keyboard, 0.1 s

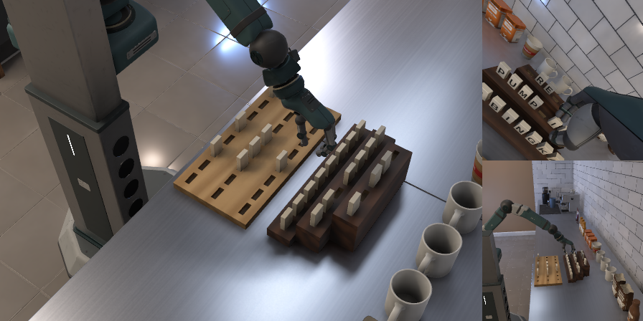R 130 1054 936, -3 100 -8, 81 -3 -59, 26, tips 15 26 124, 24 67 125, 7 67 125. Base. Camera 2099, -2 76 65, 100 2 0

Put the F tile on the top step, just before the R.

> a13 f6 w17
